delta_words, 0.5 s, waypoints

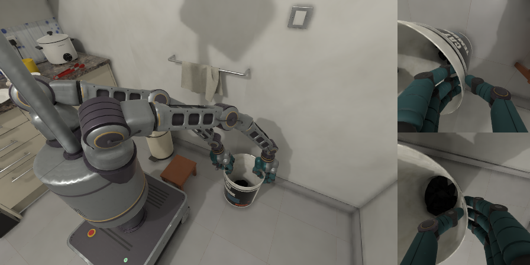R 436 1176 750, 12 99 5, 95 -10 -31, 0, tips 0 -14 231, 37 8 234, 0 14 234, -37 7 234. L 161 1179 837, 26 96 7, -92 22 31, 1, tips 0 18 232, 37 -19 234, 0 -12 235, -37 -19 235. Camera 1507, -2 69 72, 100 4 0

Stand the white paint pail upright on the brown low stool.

R up 38 tipaway 0 open 1t500525487i500487494m500487494r500487494 L left 1 up 37 close 1t500473487i500514495m500514493r500516494
